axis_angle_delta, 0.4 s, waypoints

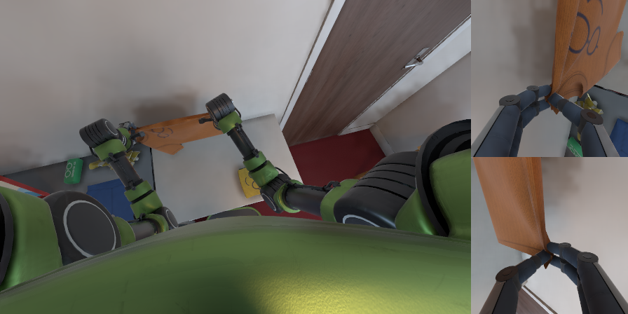R 590 21 361, 78 11 -62, 61 9 79, 0, tips 0 -6 144, 12 4 145, -12 5 146. L 535 397 362, 78 11 -62, -61 -9 -78, 0, tips 0 6 144, 12 -6 146, -12 -4 146. Base. Camera 90 -5 1045, 36 -4 -93, -12 -99 0

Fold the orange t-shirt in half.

right position: 0.0 -0.1 0.0; rotation: -0.76 -0.48 0.44 0.1; thumb: 0.0 3.1 -2.1; index: 0.0 -2.5 -1.5; middle: 0.0 -2.7 -1.6
left position: 0.0 -0.1 0.0; thumb: 0.0 -3.1 -2.1; index: 0.0 2.5 -1.5; middle: 0.0 2.5 -1.5
base: 0.0 0.0 0.0
